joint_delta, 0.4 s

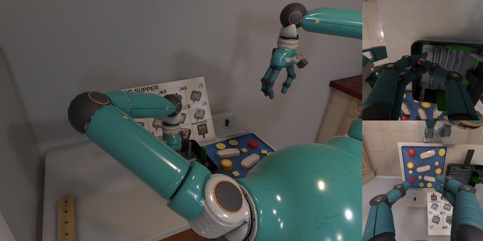R joints 9 147 48 103 -30 95 140, 321 -188 359, 0 0 -100, 0 100 0, 50, tips 0 -34 146, 12 33 147, -12 33 147. L joints 134 67 -110 118 -64 73 62, 395 172 108, -11 6 -99, 99 -8 -12, 0, tips 0 9 144, 12 -12 147, -12 4 141. Torso joints 437. Base. Camera -214 461 712, 75 -40 -52, -47 -88 0

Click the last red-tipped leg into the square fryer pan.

R500500500500500500500501t500500500i500500500m500500500 L482457495455519529485500t500478488i500531483m500510494
